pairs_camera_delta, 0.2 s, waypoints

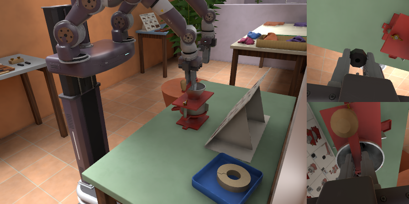R 176 -96 1052, 14 81 57, -81 -23 53, 15. L 285 -229 1222, 3 90 44, -45 41 -79, 28. Base. Camera 622, -4 -89 -44

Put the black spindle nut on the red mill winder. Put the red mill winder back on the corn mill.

R: position x=+1 y=-2 z=+2 rotation rx=-1.7 ry=-0.4 rz=+1.0 grip=-15 | L: position x=+0 y=+0 z=+0 grip=-28 | base forward=+0 left=+0 turn_left=+0.0
